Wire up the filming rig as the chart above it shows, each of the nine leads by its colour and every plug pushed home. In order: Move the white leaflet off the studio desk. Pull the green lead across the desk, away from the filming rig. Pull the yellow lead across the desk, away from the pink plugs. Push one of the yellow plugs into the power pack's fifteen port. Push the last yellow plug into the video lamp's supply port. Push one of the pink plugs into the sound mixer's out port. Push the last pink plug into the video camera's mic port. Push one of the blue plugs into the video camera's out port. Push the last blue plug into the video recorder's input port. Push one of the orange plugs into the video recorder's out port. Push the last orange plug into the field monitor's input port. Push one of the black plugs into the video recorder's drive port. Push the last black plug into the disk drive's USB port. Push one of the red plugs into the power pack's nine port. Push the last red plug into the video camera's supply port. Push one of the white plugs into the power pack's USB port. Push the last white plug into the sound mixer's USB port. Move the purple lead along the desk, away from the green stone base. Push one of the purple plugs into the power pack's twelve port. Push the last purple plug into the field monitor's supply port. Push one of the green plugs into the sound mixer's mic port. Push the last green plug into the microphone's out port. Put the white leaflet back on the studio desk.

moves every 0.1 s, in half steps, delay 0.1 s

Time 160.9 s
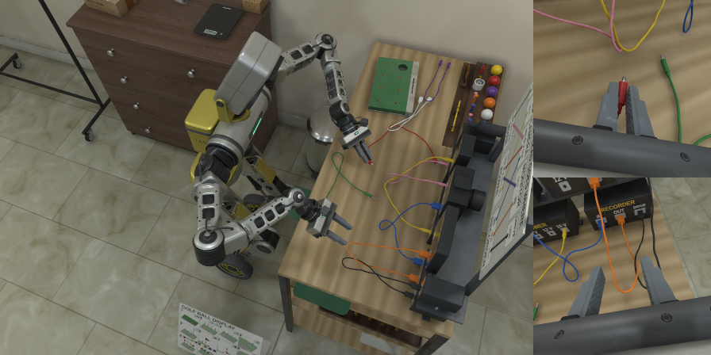C558 R541822397575557467460500408045e442778373 L570854485548558434419501441011e537806594

L426500411500486500500e549546390
L444500434500490500500e536524406
L463498455500494500500e534470422
L471500466501496502500e540400415
L478502472500494500500e533382409
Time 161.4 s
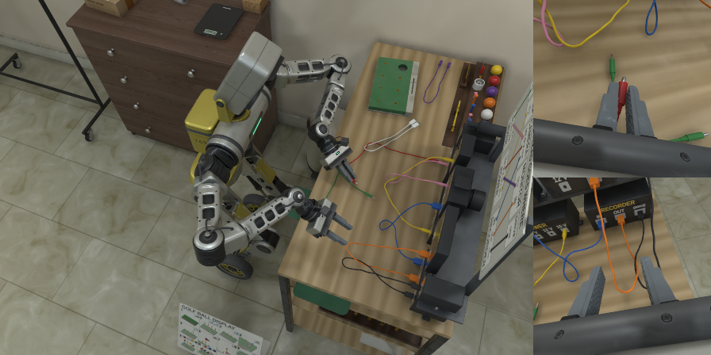C558 R541822397575557467460500408045e442778373 L554853466555557439425500433011e548813569

L480502476502494499500e515434425
L476500473501494502500e505484438
L472500455501490502500
L468500435500488500500
L489502435500486500500
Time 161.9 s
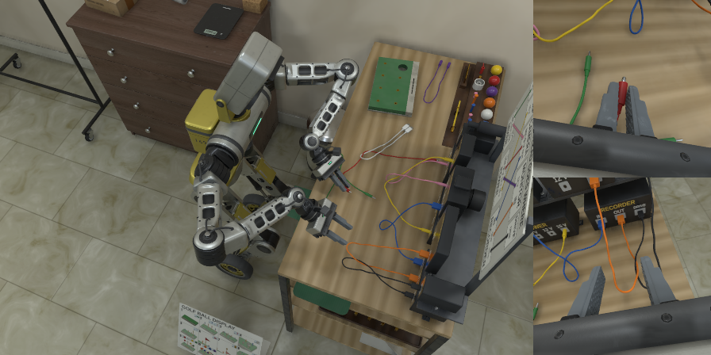C558 R541822397575557467460500408045e442778373 L547854456559558443430500428011e553798547

L525500449500484500500
L567500467500484500500e495500476
L598502481500484500500e500494500
L618500488500484500500e503496512
L626500493498484501500e502496510
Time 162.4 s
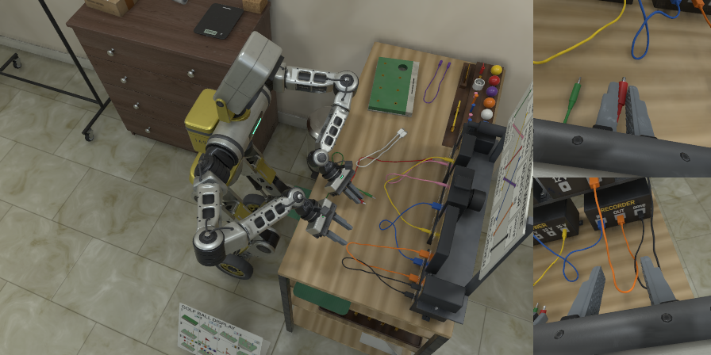C558 R541822397575557467460500408045e442778373 L562854445567558453442500418011e551800534

L627500495498484501500e500498500
L627500495499484498500e498504490
L626500493499484498500e496506478
L622500492500484500500e492508464
L601502490500488500500e490512463
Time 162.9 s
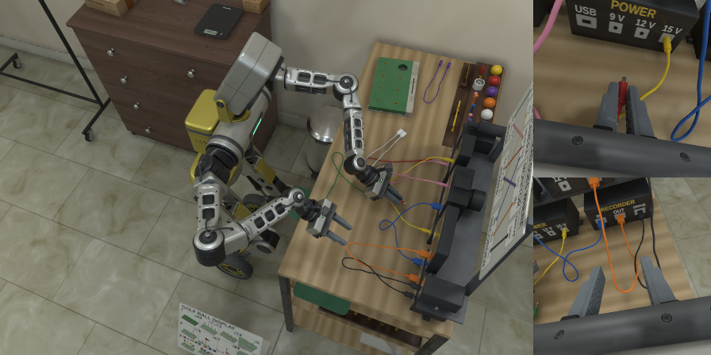C558 R541822397575557467460500408045e442778373 L597854443574557464456500410011e551801532

L577508489499494498500e489514466
L559512485
L545512484
L526510490500500500500
L509504496
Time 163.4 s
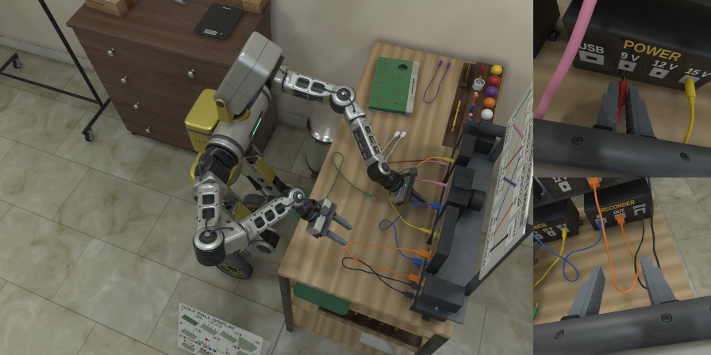C558 R541822397575557467460500408045e442778373 L615857440575557467460500408011e548805522

hold
hold
L510500494
L519500488
L517500489
L514500492
